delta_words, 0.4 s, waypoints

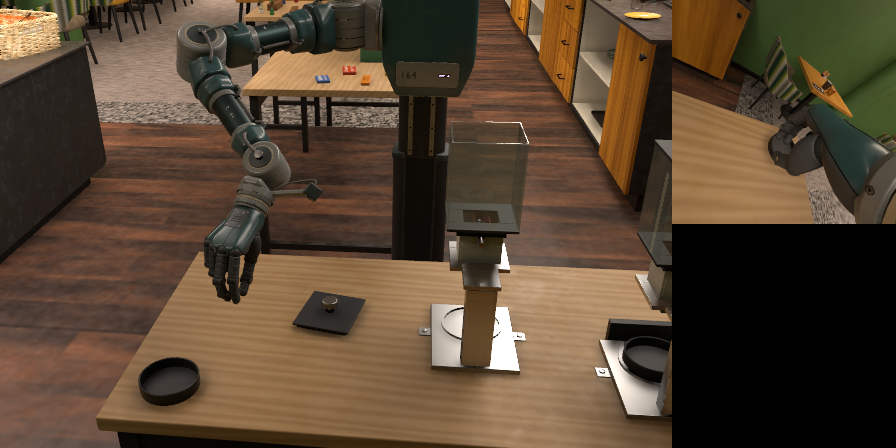R -175 602 958, -9 97 -21, -41 -22 -88, 18, tips 15 31 124, 23 63 126, 6 64 125, -10 40 66, -21 40 59. Base. Camera 749, -1 45 89, 100 2 0

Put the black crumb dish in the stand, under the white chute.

R left 92 down 97 near 20 tipaway 1 cw 2 tipright 1 close 1t499499500i500500500m500500500l500500500 B500500500
